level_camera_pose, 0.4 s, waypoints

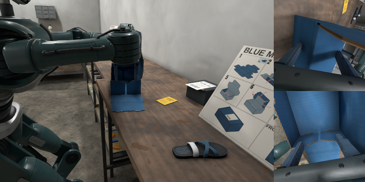R -45 252 798, 0 100 -1, 98 0 19, 80. L -63 249 1005, 12 61 -79, 8 -80 -60, 84. Base. Camera 339, 1 37 93, 100 -2 0
R489563449500600499598500519080 L484562501512561421508420440084 B500500500

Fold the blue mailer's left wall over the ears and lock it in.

R488566449499600499598501520080 L485567498510588454511453412068
